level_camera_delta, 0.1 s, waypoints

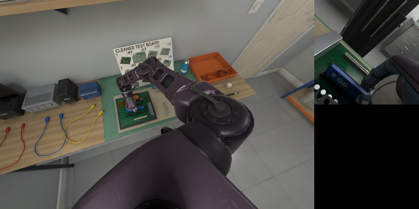R -152 647 313, 2 100 -4, 32 -4 -95, 1, tips 13 33 104, 19 46 105, 8 46 105, -8 35 48, -18 34 44. Base. Head -42 62. Camera 702, 0 88 47, 100 0 0

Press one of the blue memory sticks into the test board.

R500508501500500500499t506540472i497478488m496481488r499501499l500500500 B500500500 E503499
